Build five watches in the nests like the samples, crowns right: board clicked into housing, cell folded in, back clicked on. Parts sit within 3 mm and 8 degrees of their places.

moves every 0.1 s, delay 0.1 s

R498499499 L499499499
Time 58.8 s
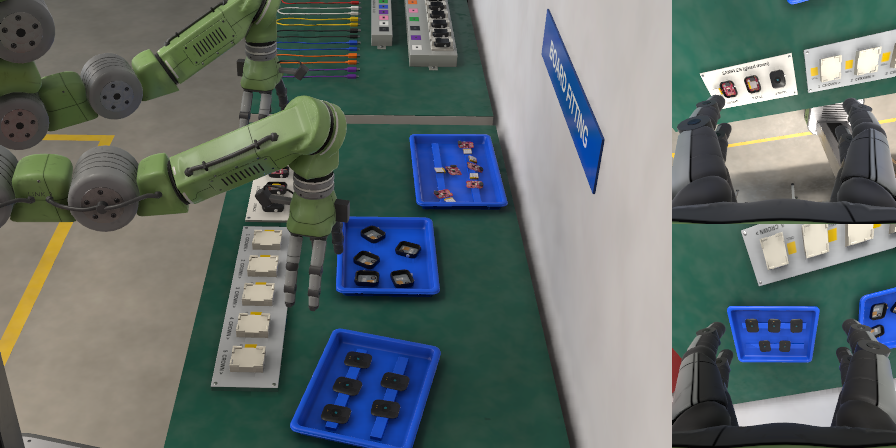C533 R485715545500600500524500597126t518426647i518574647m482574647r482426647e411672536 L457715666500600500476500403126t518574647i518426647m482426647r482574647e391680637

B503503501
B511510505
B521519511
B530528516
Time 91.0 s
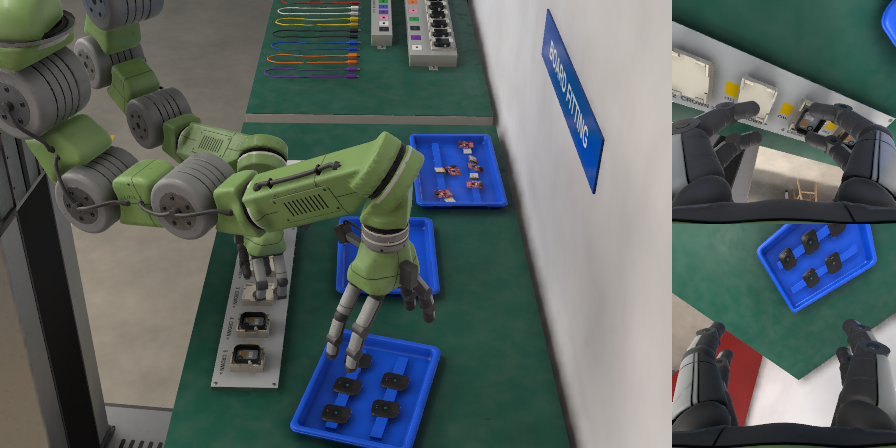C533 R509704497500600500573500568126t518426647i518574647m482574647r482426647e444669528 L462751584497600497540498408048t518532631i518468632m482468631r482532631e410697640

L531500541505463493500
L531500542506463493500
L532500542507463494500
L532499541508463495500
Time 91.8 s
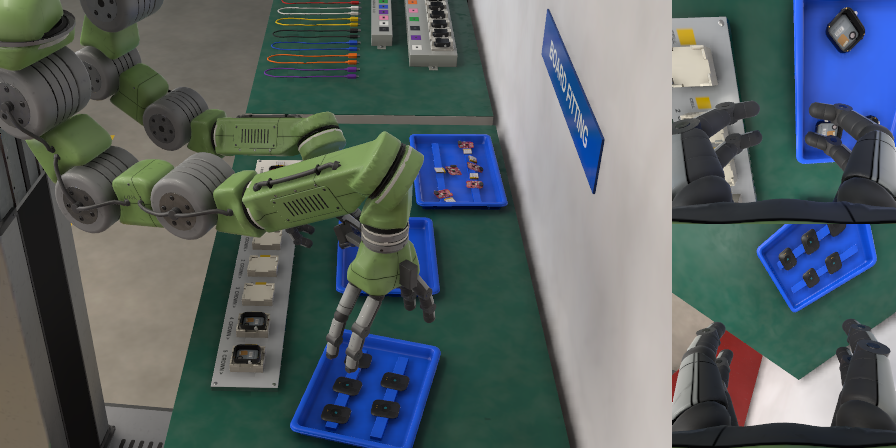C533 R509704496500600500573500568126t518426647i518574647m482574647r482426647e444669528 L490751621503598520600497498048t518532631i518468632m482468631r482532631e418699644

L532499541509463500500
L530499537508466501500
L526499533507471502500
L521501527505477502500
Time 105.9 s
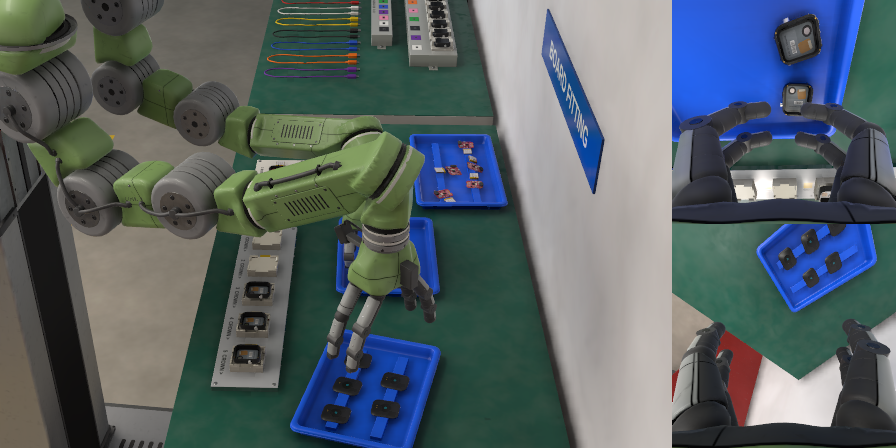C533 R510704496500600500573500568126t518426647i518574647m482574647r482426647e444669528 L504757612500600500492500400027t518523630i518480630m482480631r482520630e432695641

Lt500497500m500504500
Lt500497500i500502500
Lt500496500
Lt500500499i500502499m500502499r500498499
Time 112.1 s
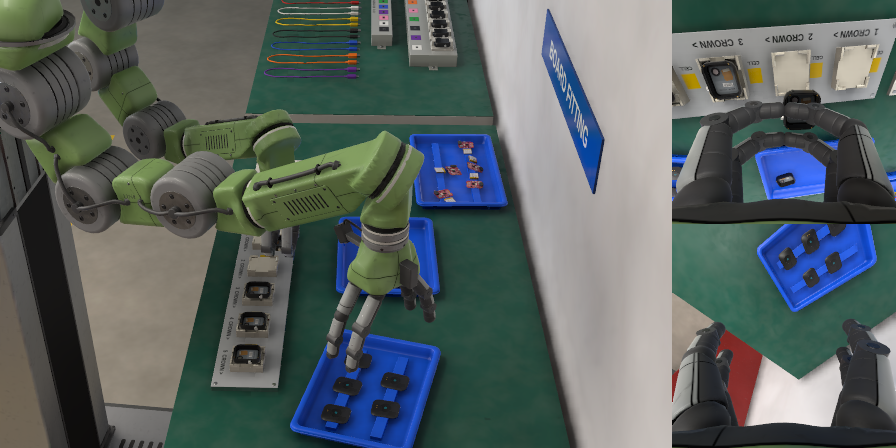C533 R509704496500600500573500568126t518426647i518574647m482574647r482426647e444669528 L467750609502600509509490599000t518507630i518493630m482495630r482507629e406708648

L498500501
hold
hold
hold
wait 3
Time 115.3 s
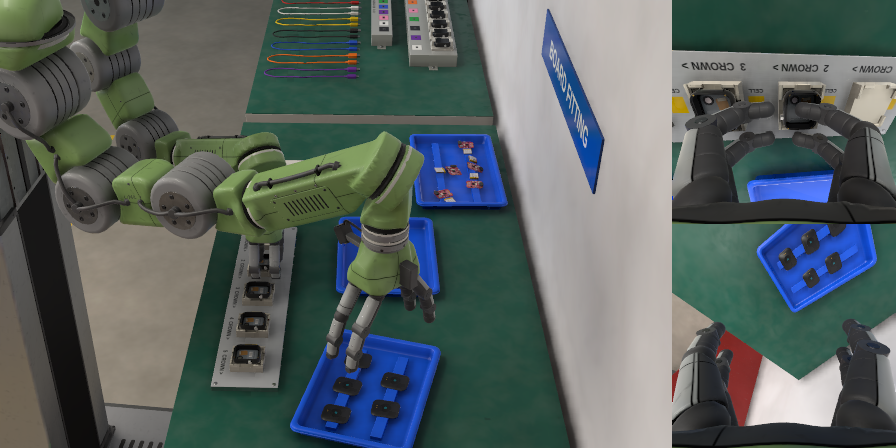C533 R509704496500600500573500568126t518426647i518574647m482574647r482426647e444669528 L461760609501600509502491600019t518518631i518482631m482482631r482517630e401715651

L499489501
L503482501500499500500
L511479502500498500500
L523483502499497500500
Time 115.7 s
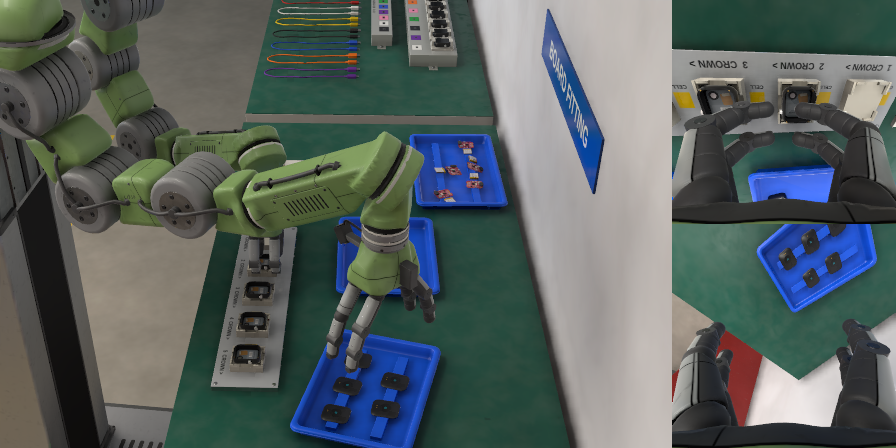C533 R509704496500600500573500568126t518426647i518574647m482574647r482426647e444669528 L461756609501600509501491600020t518518631i518482631m482482631r482517630e402713651

L536492502498496500500e525490486
L547498503498495500500
L554499504498494500500
L558500504498493499500
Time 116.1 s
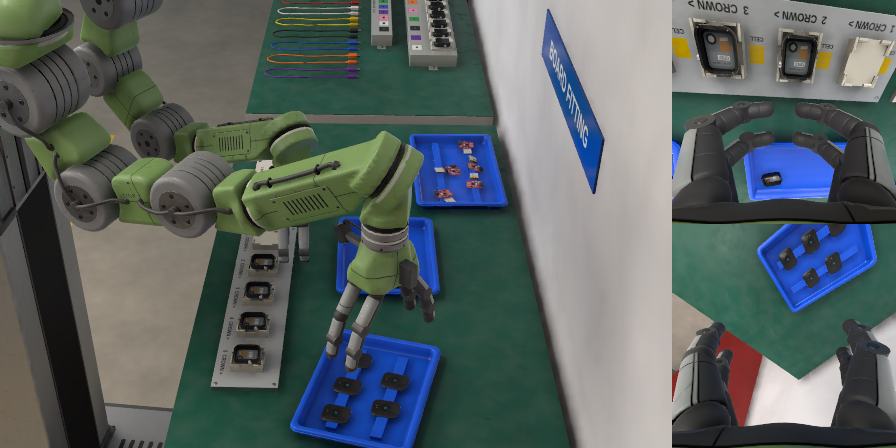C533 R509704496500600500573500568126t518426647i518574647m482574647r482426647e444669528 L476752610500600507495493600020t518518631i518482631m482482631r482517630e413708645

L558499504497493499500
L557499504497493499500
L557499504497493499500
L554499504497494498500
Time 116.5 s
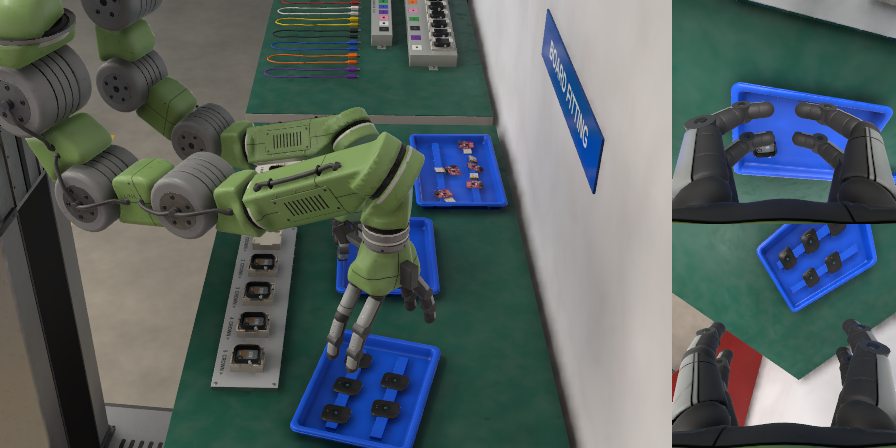C533 R510704496500600500573500568126t518426647i518574647m482574647r482426647e444669528 L502752612498600504485496599020t518518631i518482631m482482631r482518630e433705639

L548499503498495498500
L537503502498496498500
L524510502498497498500
L513514501499498498500
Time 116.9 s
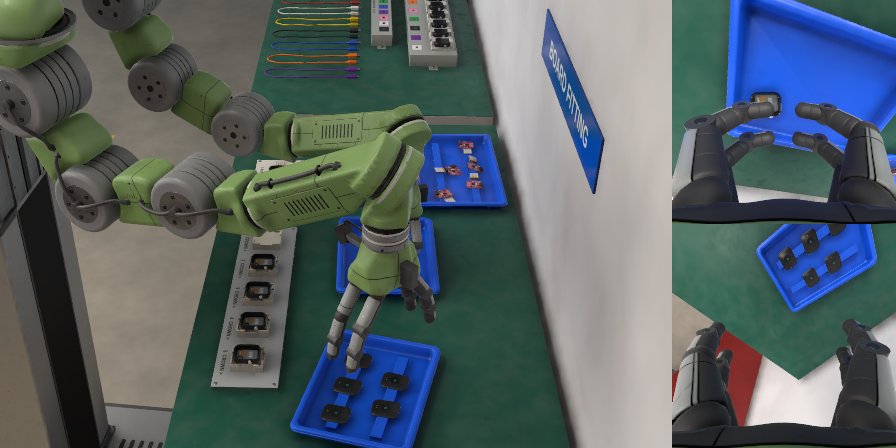C533 R510704496500600500573500568126t518426647i518574647m482574647r482426647e444669528 L523752613499600501477499597020t518518631i518482631m482482631r482518630e450698637

L505512501
L500508501
hold
hold
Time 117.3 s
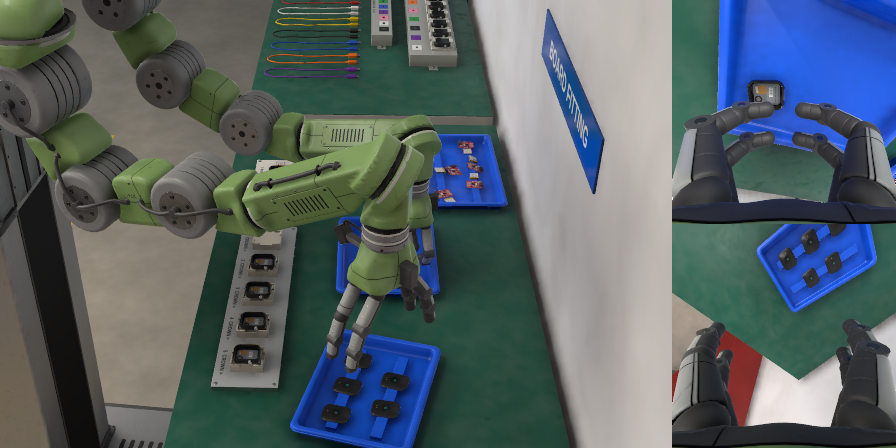C533 R509704496500600500573500568126t518426647i518574647m482574647r482426647e444669528 L527758613500600500475500597020t518518631i518482631m482482631r482518630e453698637

hold
hold
hold
L498505500t500498499i500501499m500501499r500499499
L498511500t500496498i500505498m500505498r500496498
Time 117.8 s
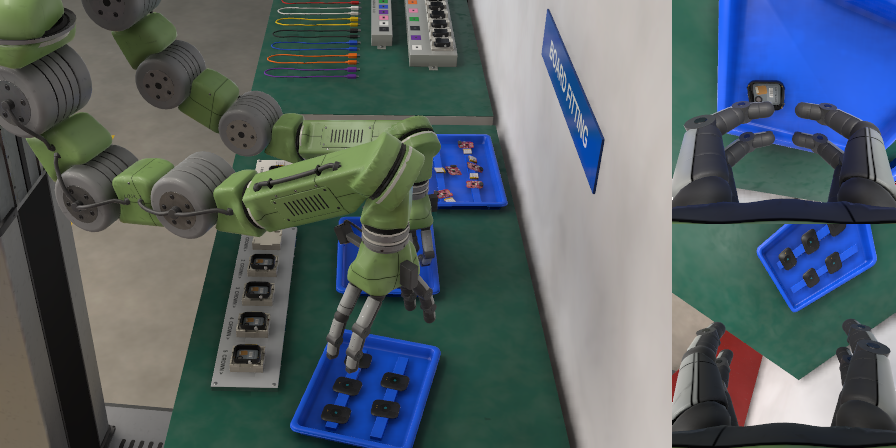C533 R509704496500600500573500568126t518426647i518574647m482574647r482426647e444669528 L527758613500600500475500597020t518518631i518482631m482482631r482518630e453698637

L499513500t500499500i500501500m500501500r500499500
L499512500t500498499i500503499m500503499r500497499
L498511501t500496499i500505498m500505498r500495498
L499508501500499500500t500501500i500500501m500500501r500500501
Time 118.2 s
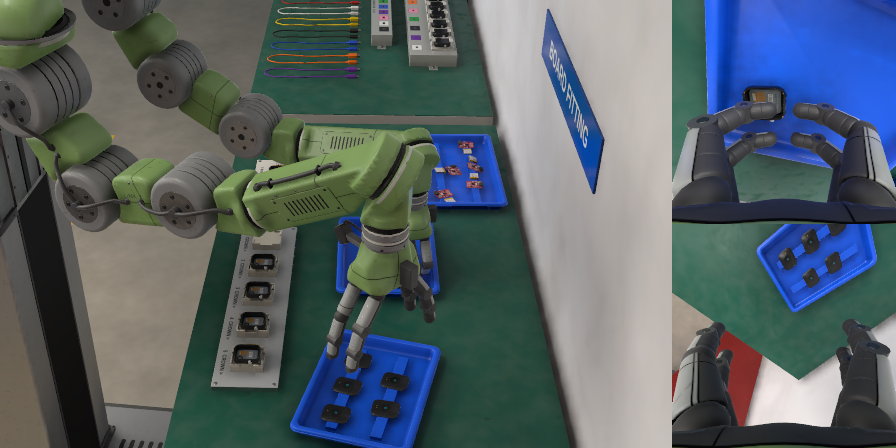C533 R509704496500600500573500568126t518426647i518574647m482574647r482426647e444669528 L527764613500600500476500597014t518515630i518485629m482485629r482515629e453699637

L499504501t500499500i500503500m500503500r500498500
L499500501500500500500t500502501i500497502m500497502r500503502
Li500498501r500502501
Lt500501501
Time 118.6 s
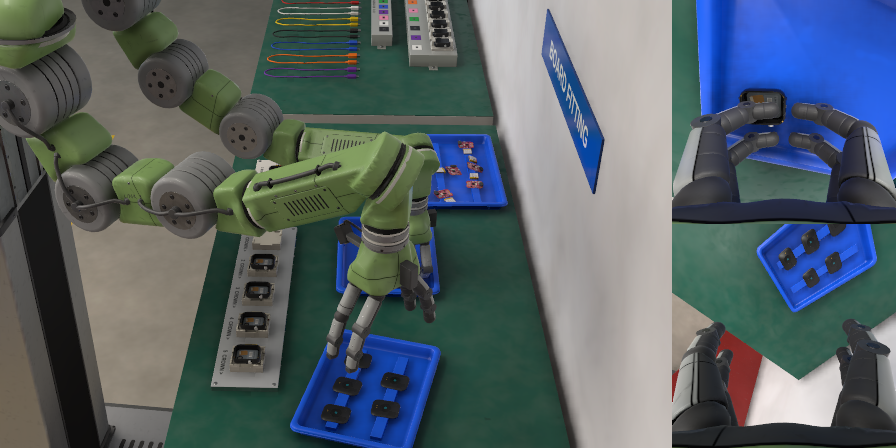C533 R509704496500600500573500568126t518426647i518574647m482574647r482426647e444669528 L527766613500600500475500597012t518515630i518486630m482487630r482514630e453699637

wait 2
Lt500494500i500505500m500505500r500495500
hold
Li500505500m500505500
Lt500497500i500505500m500505500r500495500
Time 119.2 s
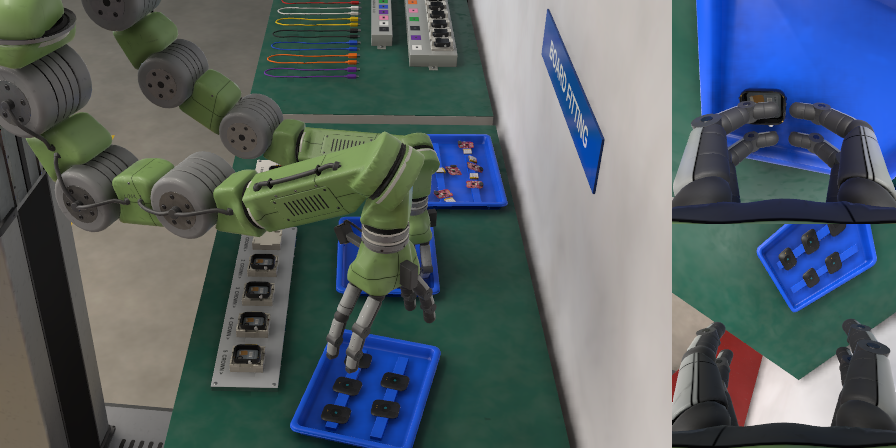C533 R509704496500600500573500568126t518426647i518574647m482574647r482426647e444669528 L527766613500600500475500597007t518511630i518488631m482488631r482512630e453699637

Lt500497500i500505500m500505500r500495500
Lt500497500i500505500m500505500r500495500
Lt500501500i500501500m500501500r500499500
Lt500499498i500503497m500503498r500498498
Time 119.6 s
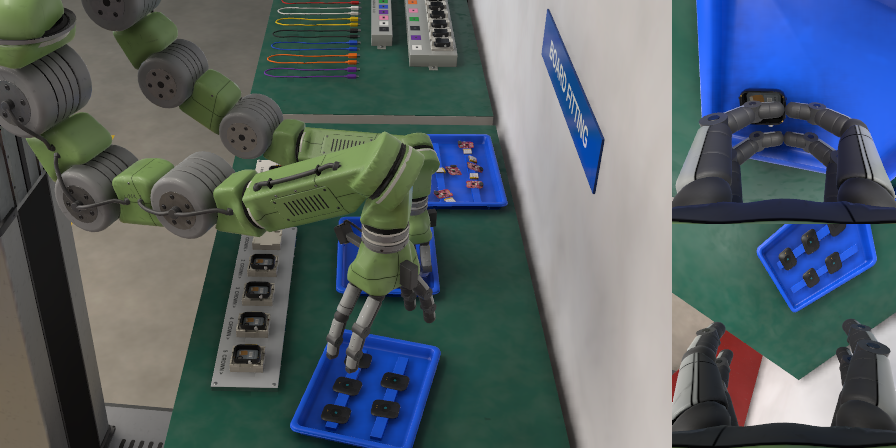C533 R509704496500600500573500568126t518426647i518574647m482574647r482426647e444669528 L527766613500600500475500597000t518508631i518492631m482493631r482507631e453699637

Lt500497497i500506495m500506496r500495496
Lt500495497i500508495m500507495r500493495
L499495501i500507496
L499489501t500495498i500507497m500507496r500493497
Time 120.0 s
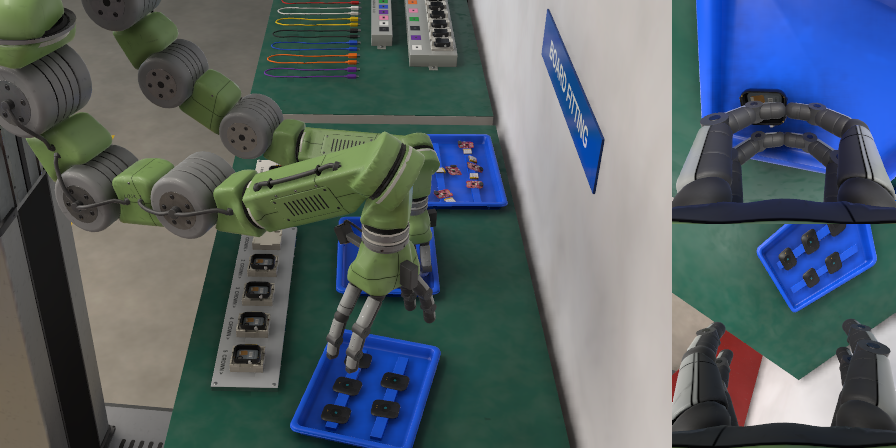C533 R509704496500600500573500568126t518426647i518574647m482574647r482426647e444669528 L527766613500600500475500597000t518508630i518494629m482494629r482506629e453699637

L499482501
L499477501
L499478501t500495497i500508496r500493496
L499484501
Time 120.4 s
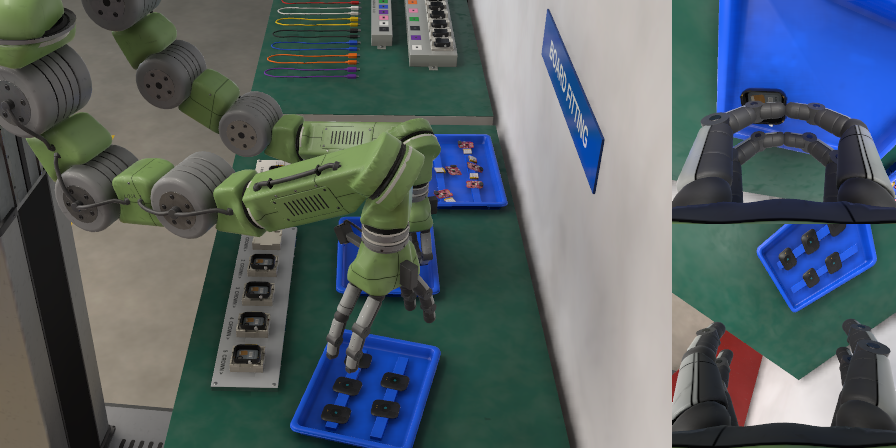C533 R509704496500600500573500568126t518426647i518574647m482574647r482426647e444669528 L527758613500600500475500597000t518507630i518494630m482494630r482506630e453698637

L499491501
L499496501
hold
hold
L497494501500502500500
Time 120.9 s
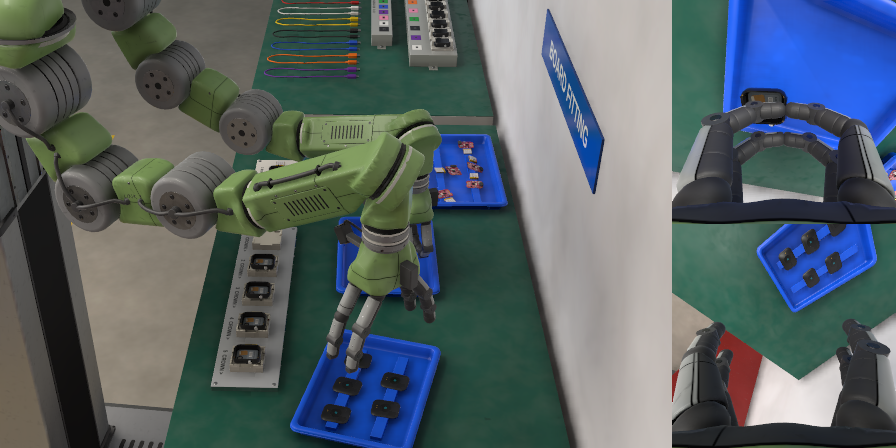C533 R509704496500600500573500568126t518426647i518574647m482574647r482426647e444669528 L527755613500600500475500597000t518508630i518494630m482494630r482506629e453697637

L493489502500505500500
L485491504500511500500
L476496506500518500500
L467498507500527500500
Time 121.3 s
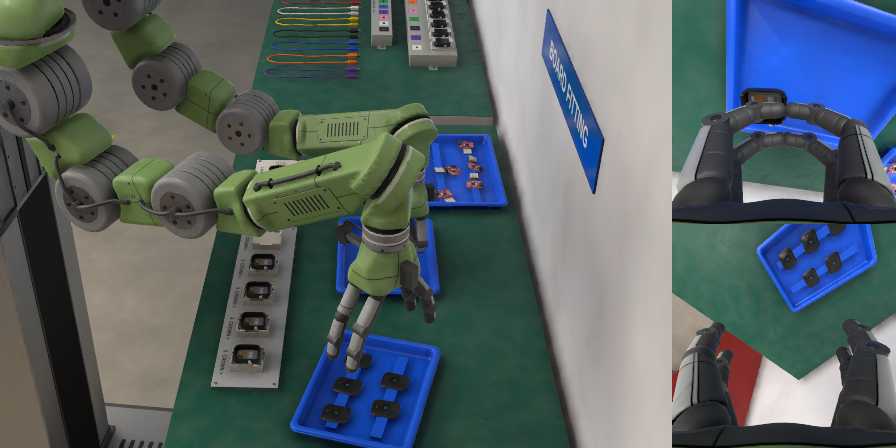C533 R510704496500600500573500568126t518426647i518574647m482574647r482426647e444669528 L524752613500600500484500599000t518508630i518494630m482494630r482506629e450698637

L459499509500534500500
L453499510500538501500
L451499510500540501500
L451499511500540501500
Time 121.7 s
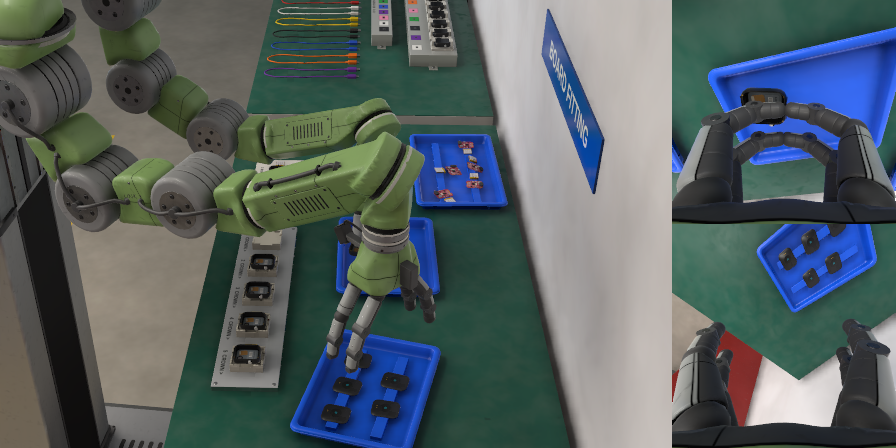C533 R509704496500600500573500568126t518426647i518574647m482574647r482426647e444669528 L507751617501600500531500595000t518508630i518494630m482494630r482506629e435704642

L452499511501540501500
L452499510501540501500
L452499510500540501500
L454499510500538501500
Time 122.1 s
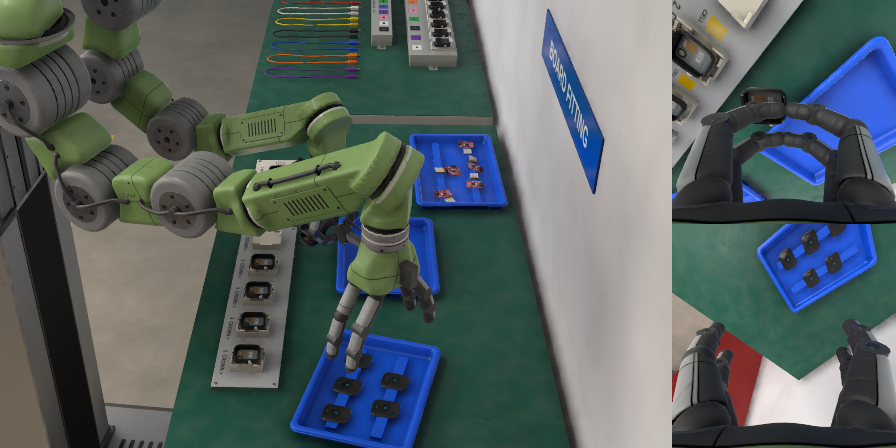C533 R509704496500600500573500568126t518426647i518574647m482574647r482426647e444669528 L486750621501600500580500560000t518508630i518494630m482494630r482506629e415706648

L459499509501534501500
L466500507501528501500
L474500506500521501500
L482500504500514501500
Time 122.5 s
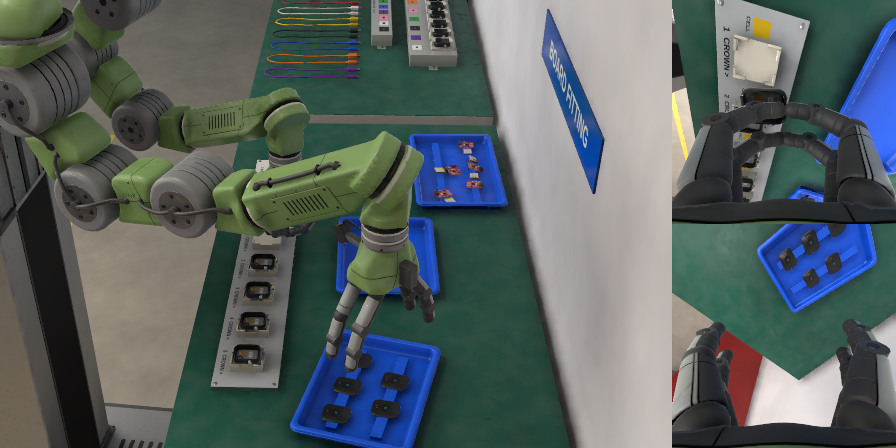C533 R509704497500600500573500568126t518426647i518574647m482574647r482426647e444669528 L468750624500600500599500514000t518508630i518494630m482494630r482506629e399705654

L489500503500509500500
L495500502500504500500
hold
hold
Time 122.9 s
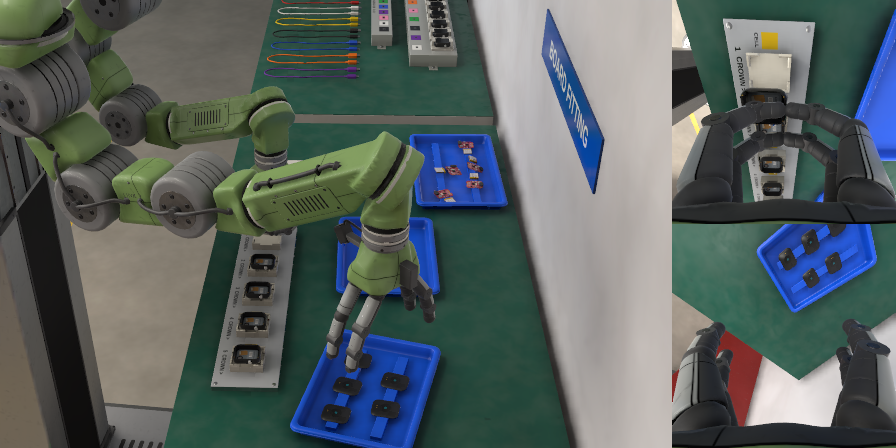C533 R509704497500600500573500568126t518426647i518574647m482574647r482426647e444669528 L463750625500600500600500498000t518508630i518494630m482494630r482506629e394704656

hold
hold
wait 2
L499504504
L499510509
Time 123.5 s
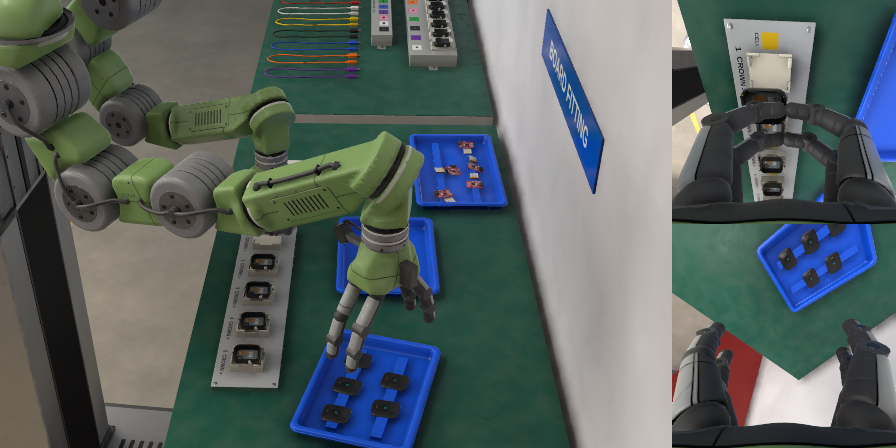C533 R509704497500600500573500568126t518426647i518574647m482574647r482426647e444669528 L463750625500600500600500499000t518508630i518494630m482494630r482506629e394704656

L500514513
L500516514500501500500
L500515511
L500512506
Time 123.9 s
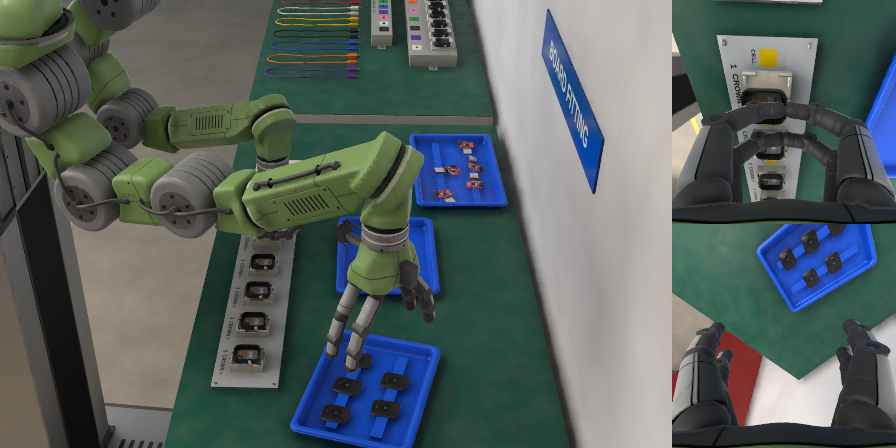C533 R509704497500600500573500568126t518426647i518574647m482574647r482426647e444669528 L463757630499600500600501498000t518508630i518494630m482494630r482506629e392706657

L499509502
L499507501
L499504501
hold
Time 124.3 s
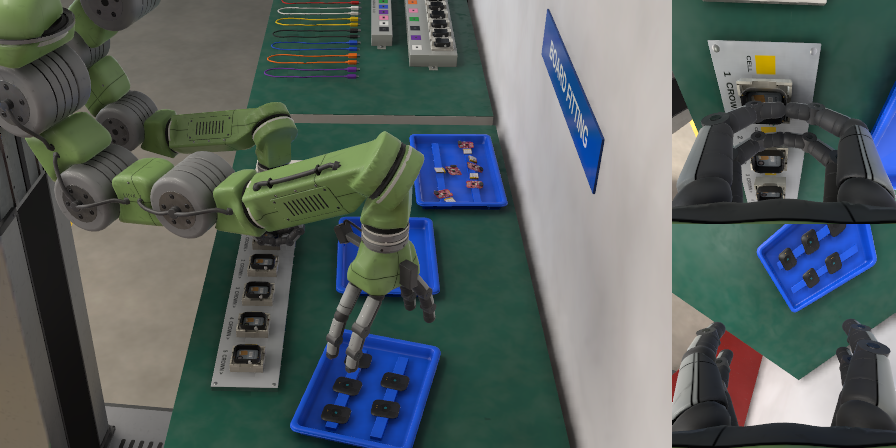C533 R509704497500600500573500568126t518426647i518574647m482574647r482426647e444669528 L463761631500600500600500498000t518508630i518494630m482494630r482506629e391708657

hold
Lt500496498i500506497m500506497r500494497
Lt500499499i500502499m500502499r500498499
Lt500501500i500499500m500499500r500501500
Lt500502500
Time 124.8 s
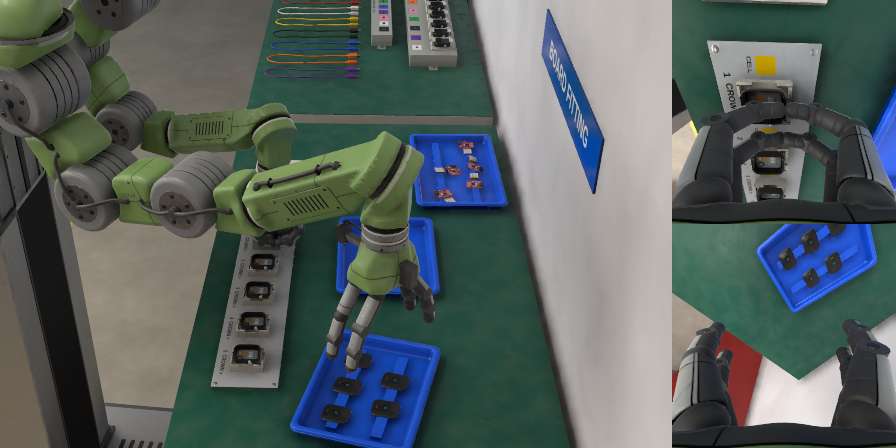C533 R509704497500600500573500568126t518426647i518574647m482574647r482426647e444669528 L463761631500600500600500498000t518508630i518493631m482494630r482506630e391708657

Lt500502500i500498500m500498500r500502500
Lt500502500i500498500m500498500r500502500
Lt500505500i500493500m500494500r500506500
Lt500508500i500490500m500490500r500509500
Li500492500
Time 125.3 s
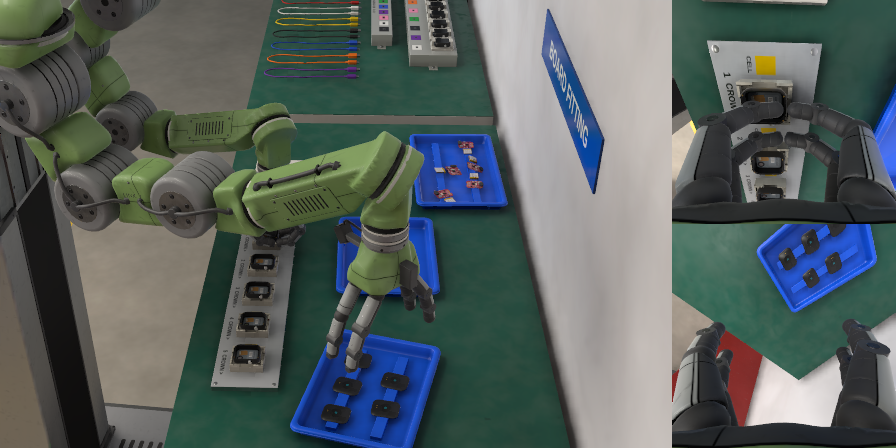C533 R509704497500600500573500568126t518426647i518574647m482574647r482426647e444669528 L463761631500600500600500498005t518511631i518490631m482491630r482509630e391708657

hold
Lr500503501
hold
hold
L499494500
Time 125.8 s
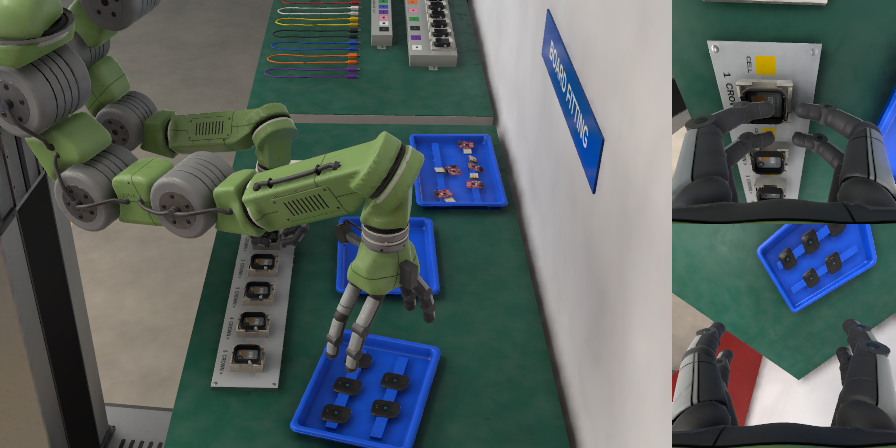C533 R509704497500600500573500568126t518426647i518574647m482574647r482426647e444669528 L463761631500600500600500498019t518518630i518482631m482482630r482518630e391708657

L499488500
L500480501
L500473501
L499469501
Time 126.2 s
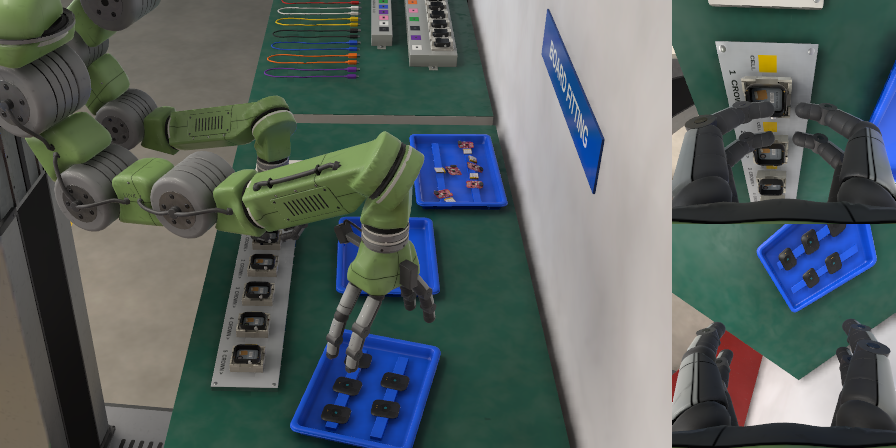C533 R509704497500600500573500568126t518426647i518574647m482574647r482426647e444669528 L463756631500600500600500498020t518518631i518482631m482482630r482518631e392706657

L499469501
L499473501
L499478500
L499486500
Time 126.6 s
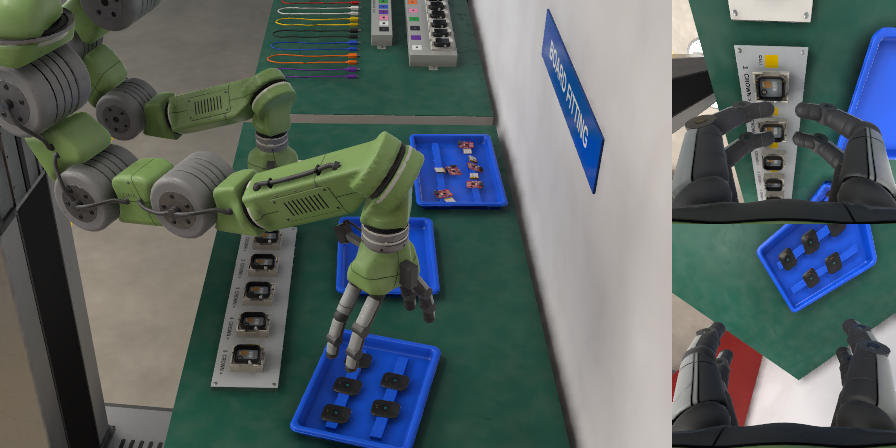C533 R509704497500600500573500568126t518426647i518574647m482574647r482426647e444669528 L463743631500600500600500498020t518518631i518482631m482482630r482518631e393700656

L499492501
L499496501
hold
hold
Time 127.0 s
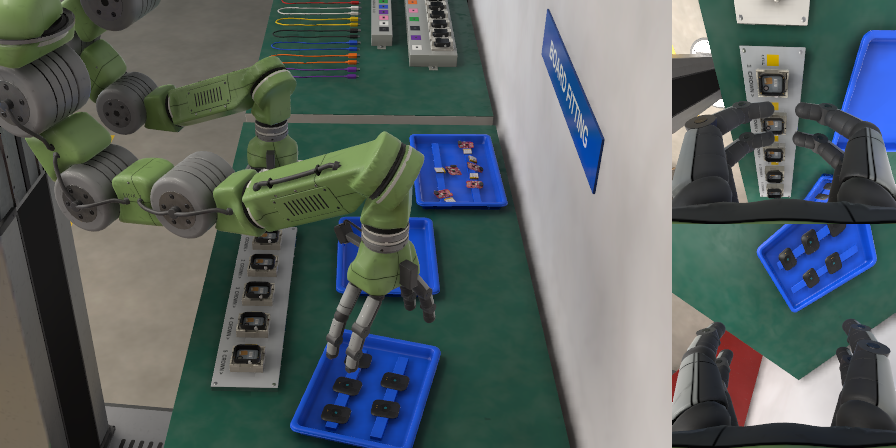C533 R509704497500600500573500568126t518426647i518574647m482574647r482426647e444669528 L463738631500600500600500498020t518518631i518482631m482482630r482518631e393697656

B500501499
B502508494
B504520485
B507533475
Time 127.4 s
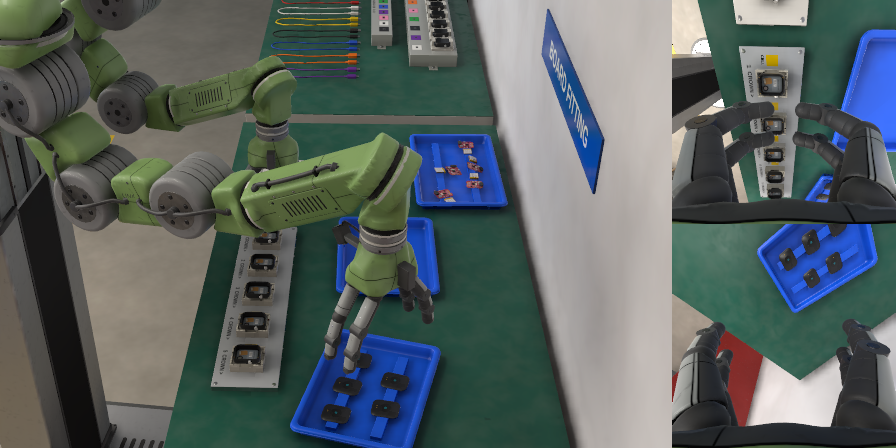C533 R508704496500600500574500567126t518426647i518574647m482574647r482426647e444669529 L464738631500600501600500496020t518518631i518482631m482482630r482518631e394697657

B510544466
B513552460
B514557457
B514557457
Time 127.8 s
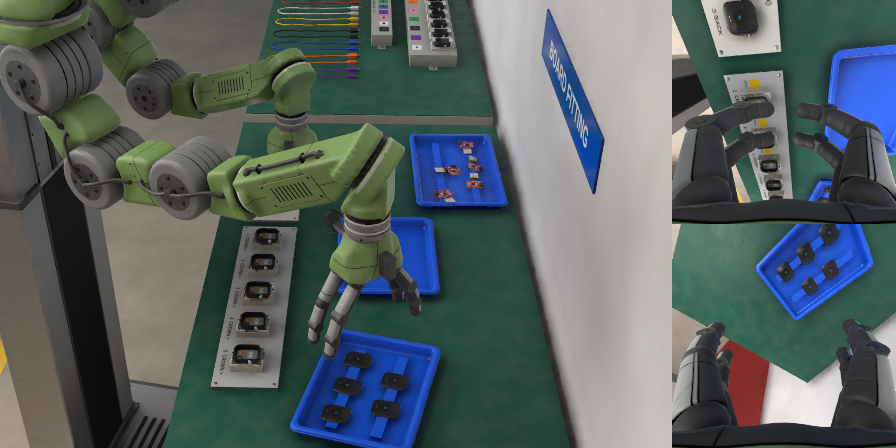C533 R503704503500600500581500559126t518426647i518574647m482574647r482426647e443669540 L473738642500600500599500486020t518518631i518482631m482482630r482518631e405698672

B513553459
B511545464
B508535471
B505523481
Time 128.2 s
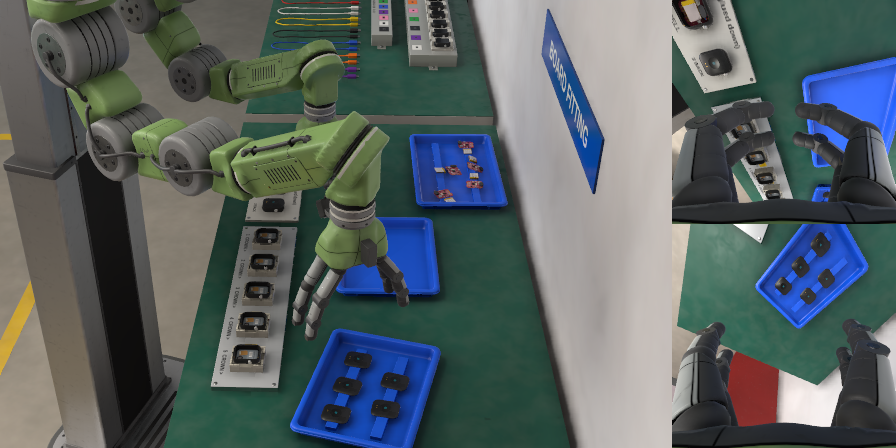C533 R499704510500600499587500549126t518426647i518574647m482574647r482426647e442669554 L486739651499600500597500474020t518518631i518482631m482482630r482518631e422697690

B502510492
hold
hold
L499499499
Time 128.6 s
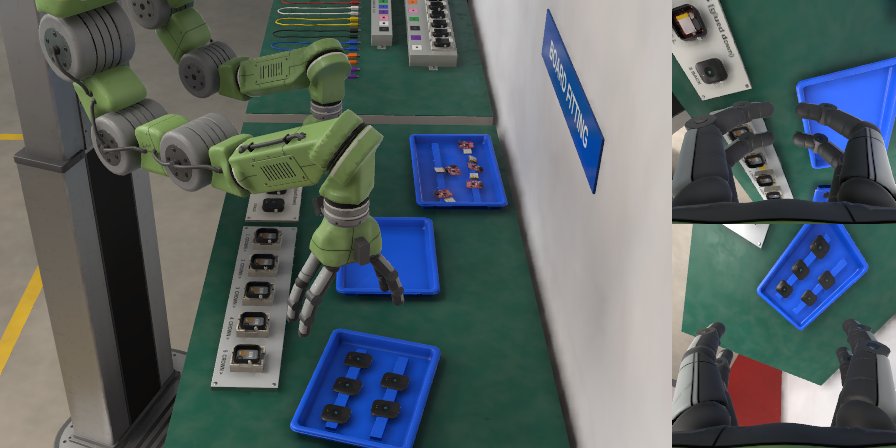C533 R497704510500600500588500547126t518426647i518574647m482574647r482426647e442669557 L487738652500600500596500472020t518518631i518482631m482482630r482518631e426697694

hold
hold
hold
hold
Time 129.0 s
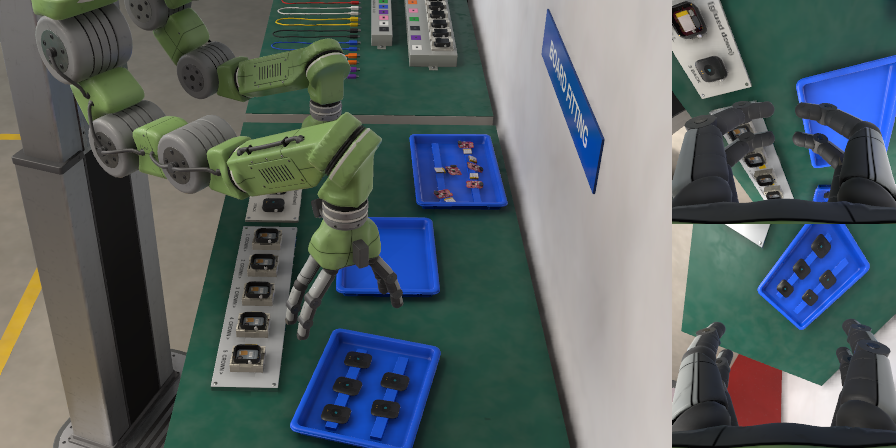C533 R497704510500600500588500547126t518426647i518574647m482574647r482426647e442669557 L487738652500600500596500472020t518518631i518482631m482482630r482518631e426697694

hold
hold
R499501500 L499501500
R500507501e501508500 L500508501e501508499
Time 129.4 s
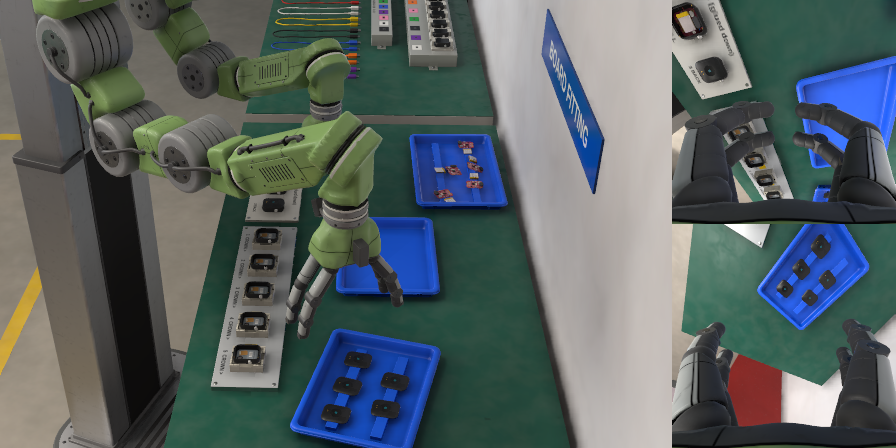C533 R497704510500600500588500547126t518426647i518574647m482574647r482426647e442669557 L487738652500600500596500472020t518518631i518482631m482482630r482518631e426697694

R500515502e501516500 L500516501e501516499
R499520502e500521500 L500520501e501520500
R499518501e501520500 L499519501e501520500
R499513501e501515499 L499514501e501516500
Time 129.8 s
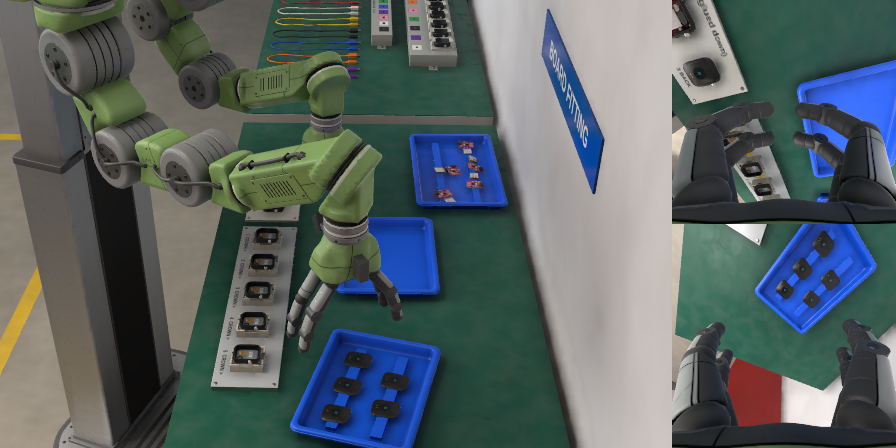C533 R497711510500600500588500547126t518426647i518574647m482574647r482426647e442675557 L488746652500600500596500472020t518518631i518482631m482482630r482518631e427703694

R499505501
hold
hold
L499501501
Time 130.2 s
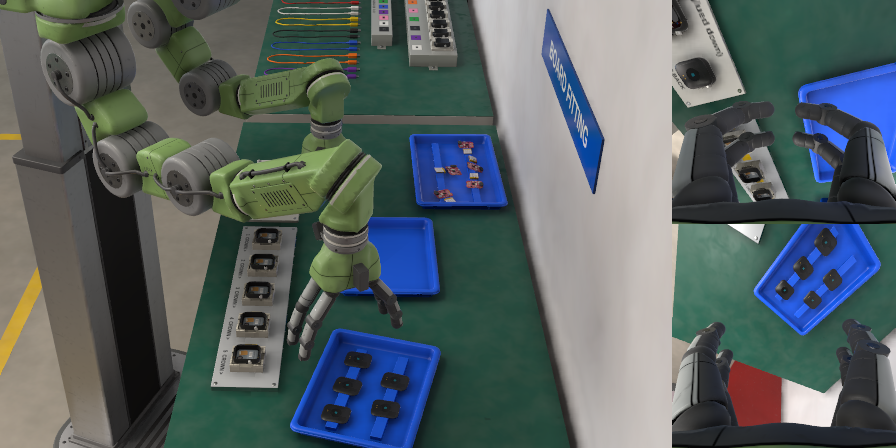C533 R497714510500600500588500547126t518426647i518574647m482574647r482426647e442679557 L487748652500600500596500472020t518518631i518482631m482482630r482518631e427707694

R499500501
R498500501 L501500501t500502500i500497500m500498500r500502500
R494500499500501500500 L506499504500503500500t500508500i500492500m500492500r500508500
R488501496500503500500 L512498507500506500500t500513501i500487500m500487500r500513500
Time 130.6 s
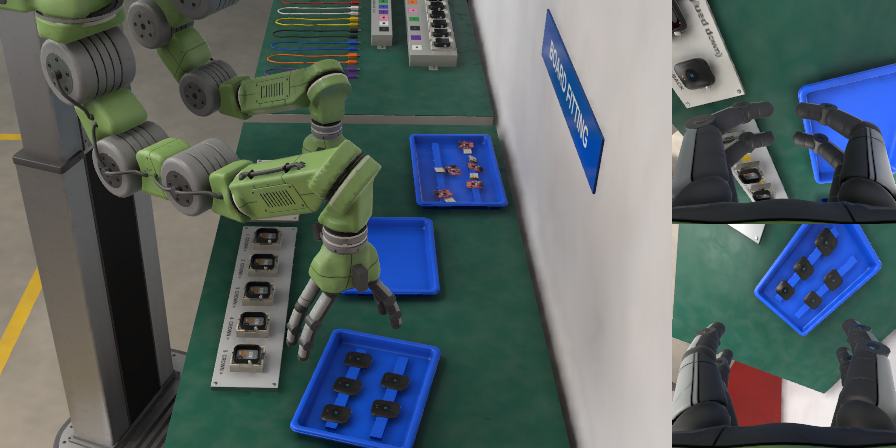C533 R496714510500600500588500547126t518426647i518574647m482574647r482426647e442679557 L488749652500600500596500471022t518519630i518481631m482481630r482519631e427707694

R479502492500505500500e488500499 L522496512500510500500t500512501i500487501m500487501r500513501e513501491
R471503488500507500500 L533495517500515499500m500491502
R463504485500509500500 L541494522500519499500t500503501i500496501
R457505482500510500500 L545493526500522500500e531495490
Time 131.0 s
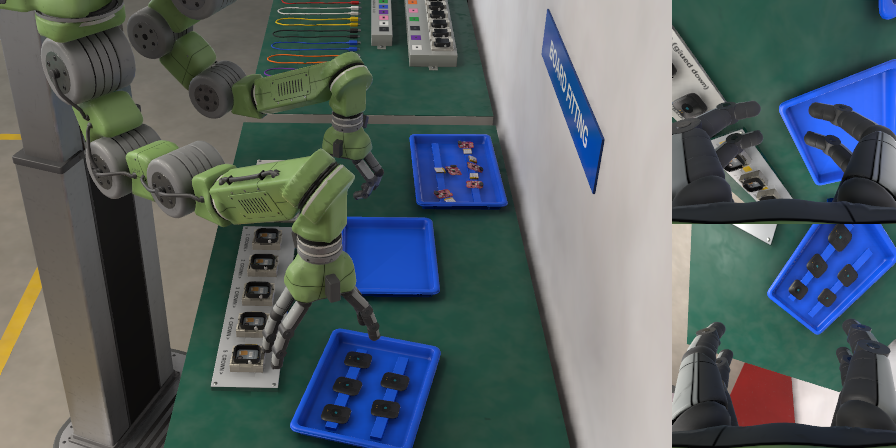C533 R486715505500600500592500539126t518426647i518574647m482574647r482426647e437680557 L500747658499600500589500454048t518532631i518468632m482468632r482532632e432707690

R455505481500510500500 L546492530500525499500e534496493
R455505482500510501500 L545492533500526499500e534494496
R459504484500510501500 L543492536500527499500
R464504486500509500500 L541492539500528499500
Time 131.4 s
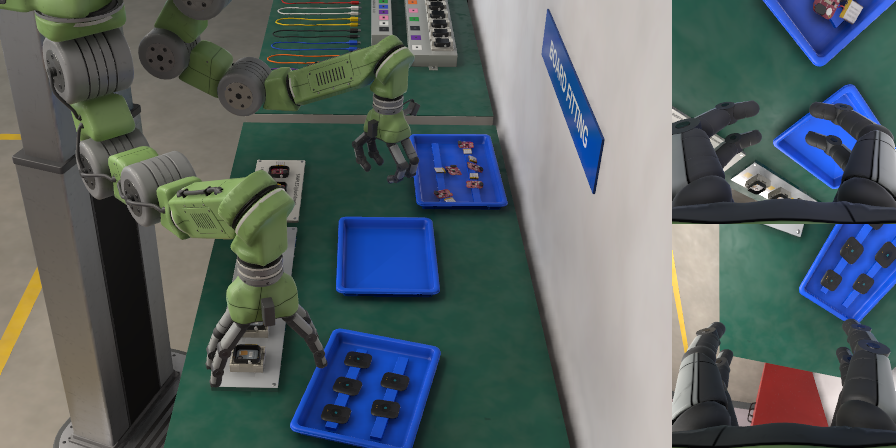C533 R467718496500600500597500524126t518426647i518574647m482574647r482426647e426683555 L520744671499600500566500425049t518533632i518467632m482467632r482533632e446704688

R471503489500507500500 L541491540500529498500
R477502491500505501500 L540491539501529498500
R485501494500503501500 L540492539501528499500
R491501497500502501500 L540492539500528499500
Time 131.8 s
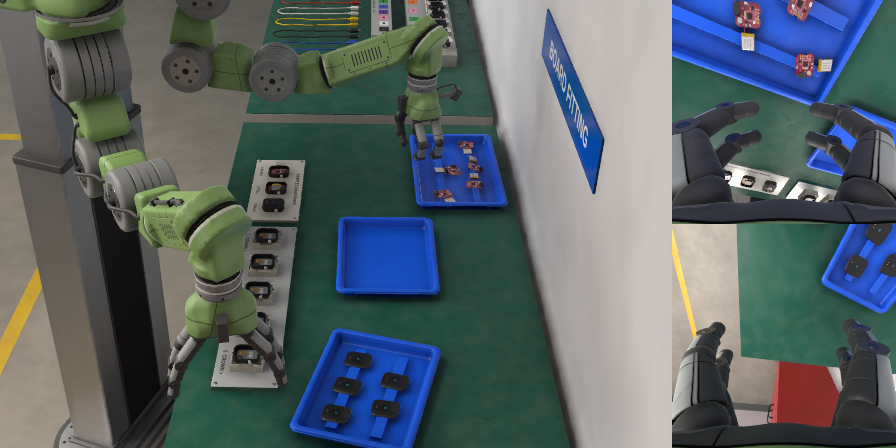C533 R456720491500600500599500515126t518426647i518574647m482574647r482426647e420685554 L537740688499600500528500404049t518533632i518467632m482467632r482533632e461697690

L537492537500527499500
R498499501 L533492534500524498500
L527494527500519498500
L520495521501515499500
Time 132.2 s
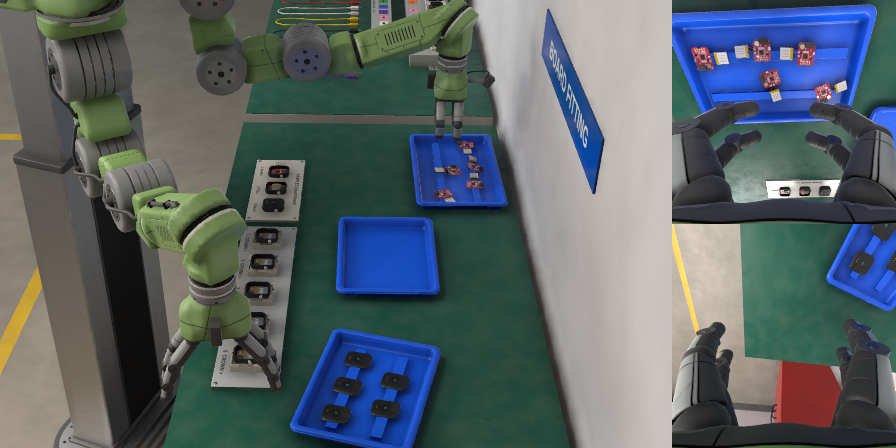C533 R454720490500600500599500513126t518426647i518574647m482574647r482426647e419685553 L553737704499600499490499400049t518533632i518467632m482467632r482533632e476689696

L513496514501511499500
L508497508500507499500
hold
L500499501
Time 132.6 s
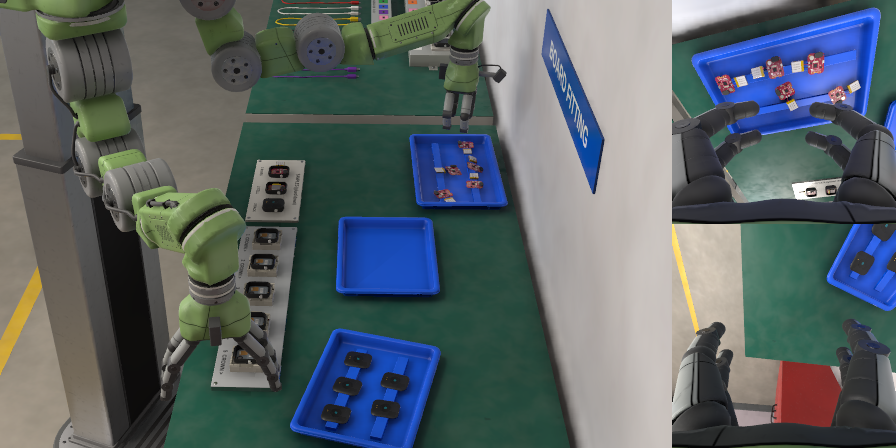C533 R454720490500600500599500513126t518426647i518574647m482574647r482426647e419685553 L558736709499600500476499403049t518533632i518467632m482467632r482533632e483685699

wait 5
R499499500 L499500500
hold
hold
hold
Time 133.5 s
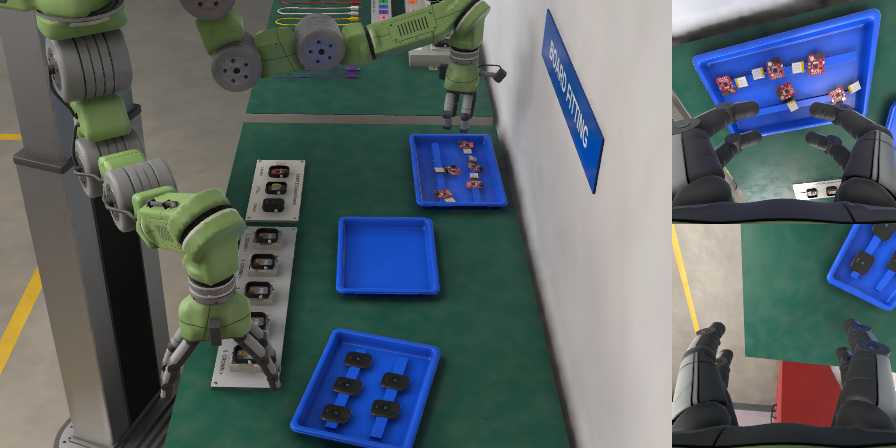C533 R454720490500600500599500513126t518426647i518574647m482574647r482426647e419685553 L558736709500600500476500403049t518533632i518467632m482467632r482533632e483685699

L500500499500495500500t500495498i500505498m500505498r500495499
L500502498500488500500
L501504497500480499500i500504499
L501505496500473499500t500496500i500504500m500504500r500496500
